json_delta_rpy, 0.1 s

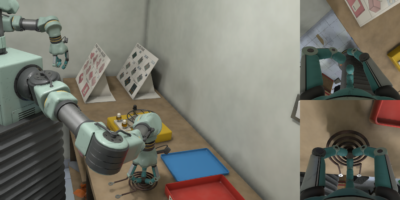R 196 -524 41, 0 0 -100, -89 -46 0, 15, tips 0 -15 132, 13 7 132, -14 8 132. L 536 215 239, 26 0 -97, 68 -71 18, 10, tips 0 -1 147, 16 -9 108, -17 -9 108. Base. Camera -585 -945 756, 81 44 -40, 50 -86 8

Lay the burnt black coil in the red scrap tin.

{"right": {"position": {"x": 6.1, "y": -16.7, "z": 11.3}, "rotation": {"roll": 0.0, "pitch": 0.0, "yaw": -0.5}, "grip": 0.00}}
